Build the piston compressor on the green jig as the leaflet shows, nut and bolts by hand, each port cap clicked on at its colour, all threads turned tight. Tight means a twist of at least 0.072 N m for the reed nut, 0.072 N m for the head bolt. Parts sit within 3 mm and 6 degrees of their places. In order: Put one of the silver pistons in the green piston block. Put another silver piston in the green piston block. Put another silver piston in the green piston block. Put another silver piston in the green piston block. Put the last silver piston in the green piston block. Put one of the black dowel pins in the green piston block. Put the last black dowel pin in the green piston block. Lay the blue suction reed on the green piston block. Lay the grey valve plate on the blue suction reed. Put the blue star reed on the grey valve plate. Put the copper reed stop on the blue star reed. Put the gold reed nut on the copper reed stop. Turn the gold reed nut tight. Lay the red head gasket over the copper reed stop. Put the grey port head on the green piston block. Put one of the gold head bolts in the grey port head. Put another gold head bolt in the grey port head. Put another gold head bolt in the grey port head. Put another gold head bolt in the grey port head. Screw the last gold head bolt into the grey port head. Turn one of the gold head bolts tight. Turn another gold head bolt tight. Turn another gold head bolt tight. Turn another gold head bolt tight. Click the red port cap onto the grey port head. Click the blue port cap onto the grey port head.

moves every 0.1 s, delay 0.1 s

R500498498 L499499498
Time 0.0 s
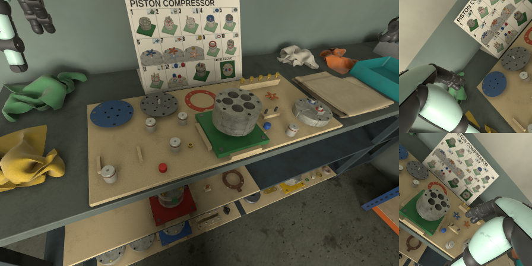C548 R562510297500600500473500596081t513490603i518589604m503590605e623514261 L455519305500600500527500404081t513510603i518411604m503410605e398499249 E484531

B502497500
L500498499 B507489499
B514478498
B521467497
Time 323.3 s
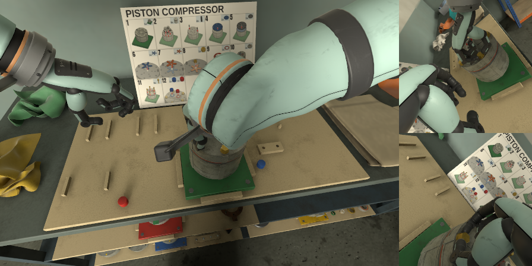C552 R498569307500600500461500592005t515526590i515550592m506536554e578497287 L463553306500600500411500455015t514480591i514442591m505463562e379526264 E499537

R500499499500446501500t500501500i500499500m500500508
R499499499500448501500t500504499i500496499m500500507
R499498500500459501500t501507498i501494498m500500503
R499498500500478501500t500504500i500496500m499501502
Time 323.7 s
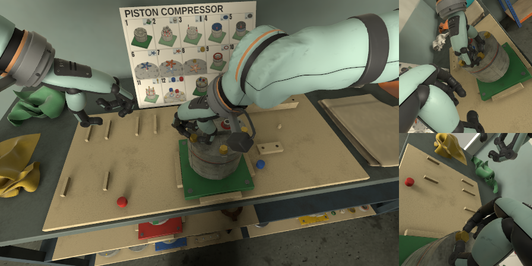C552 R498569307501600500407501536005t515525590i515550592m506536560e591512289 L463553305500600500411500455015t514480591i514442591m505463562e378526264 E499537

R500499499500504501500t500501500i500499500
R501499499499531500500t500503499i501497499m500501500
R502499498499547500500t500506497i501495497m500500497
R501499498500553500500
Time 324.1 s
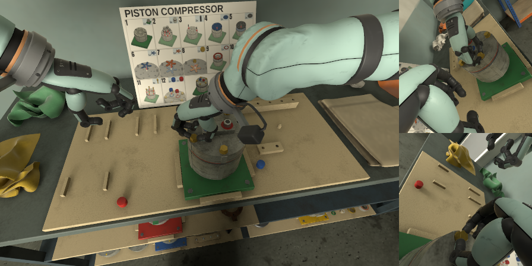C552 R498569307501600500408501539004t515527590i515549592m505537561e591511288 L463553305500600500411500455015t514480591i514442591m505463562e378526264 E499537

R501498498501554500500t501507497i501492496m500500497
R501498498501552500500m500500497e452463493
R501498498501542500500t501504499i501496498m500500499
R500498498501523499500t500501500i500500499m500500501
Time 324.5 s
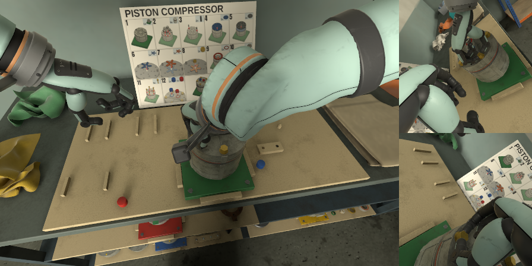C552 R499569307500600499471501596003t515527590i515549592m505537557e572492284 L463554306500600500411500455015t514480591i514442591m505463562e379526264 E499537

R500498498501499499500t500499500i500501500
R500499499500471500500t500498500i500502500
R501499500499452500500t500497500i500502500m500500501
R501499500500446500500i500502500
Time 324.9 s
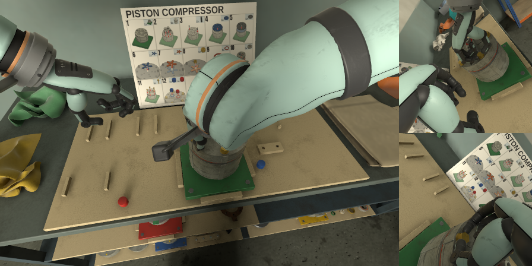C551 R498569307500600500463500593005t514526590i515550592m505537558e576495286 L463554306500600500411500455015t514480591i514442591m505463562e379526265 E499537

R500499500500445501500t500505500i500499500m500500504
R499499499500447501500t501505500i500499500
R498498499500458502500i500499500
R499498500500477502500t500499499i500499499
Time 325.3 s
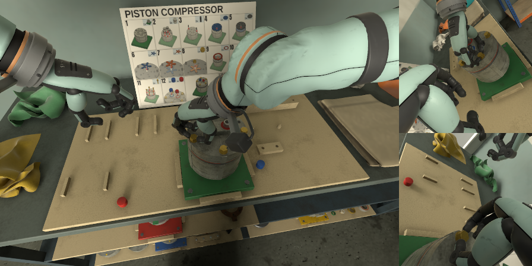C552 R498569307501600500405501530004t515527591i515551592m505537562e591513289 L463554306500600500411500455015t514480591i514442591m505463562e378526264 E499537

R500498500500501501500t500502498i500496498m500500499
R500499499500528499500t500505497i501494497m500500497
R501499498500546499500t500503499i501497499
R501498497500553500500t500503499m500500497
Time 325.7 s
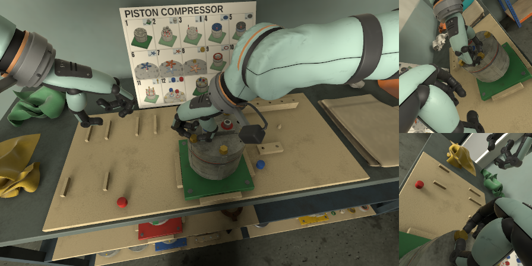C552 R498569307501600500407501537003t515527590i515549591m505537561e590510288 L463554305500600500411500455015t514480591i514442591m505463562e378526264 E499537

R501498497500554501500i500497499m500500497
R501498498501552500500t501504498i500496498
R501498498501543500500t501502499i500497499m500500499
R500498498501525499500t500501500i501500500m500500501
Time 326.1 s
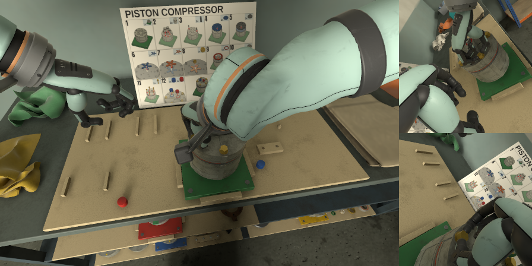C552 R499569307500600499462501592003t514527590i515549591m505537557e576495285 L463554306500600500411500455015t514480591i514442591m505463562e378526264 E499537

R500498499500502499500t500499500i500501500m500500502
R500499499500473500500t500498500i500502500e527518507
R501499500500453500500t500498500i500503500
R501499500500447500500t500498500
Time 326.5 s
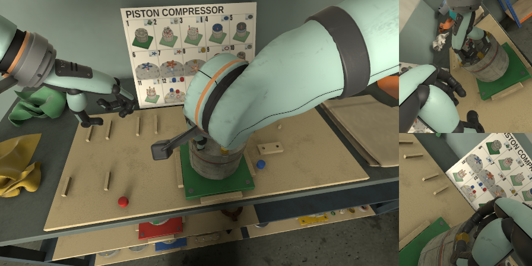C551 R498569307500600500464500593005t514526590i515550591m505537558e576494285 L463554306500600500411500455015t514480591i514442591m505463562e379526265 E499537

R500499500500446500500t501505500i500496500m500500504
R499499499500447501500t501505500
R499498499500456502500
R499498500500474502500t501500499i500499499
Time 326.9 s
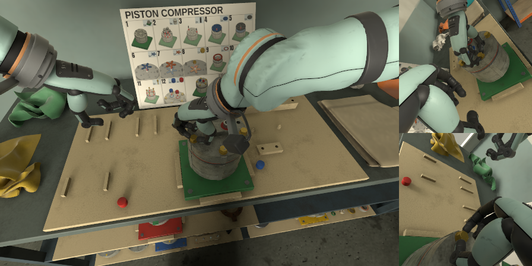C551 R498570307501600500408501539004t514527591i515550592m505537562e590508288 L463554306500600500411500455015t514480591i514442591m505463562e378526264 E499537

R500499499500498501500t500503498i500497498m500500498
R501499499500526500500t500506496i501495496m500500497
R501499498499545499500t500506497i501495497
R501498498499552500500t500507497i501494497m500500497
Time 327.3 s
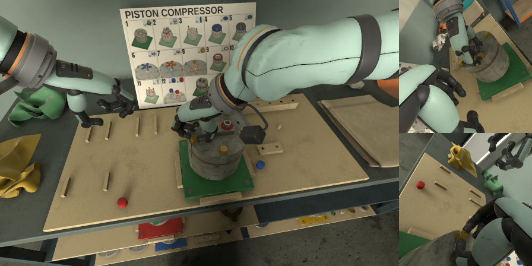C552 R498570307500600500406500535003t515527590i515549591m505537561e590509287 L463554306500600500411500455015t514480591i514442591m505463562e378526264 E499537

R501498498500554500500
R501498498501553500500i501493497m500500497
R501498498501545500500t501504498i501496498m500500499
R500498498501527499500t500501500i500499500m500500501
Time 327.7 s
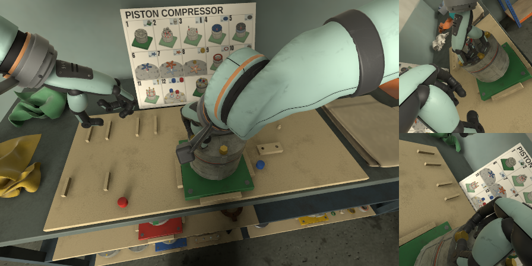C551 R499570307499600499460501592003t514528590i515549591m505537558e576494285 L463554306500600500411500455015t514480591i514442591m505463562e378526264 E499537

R500498499501504499500t500499500i500501500
R500498499500475499500i500502500
R500499499500454499500t501498500i500503500e545529509
R501500500500447500500
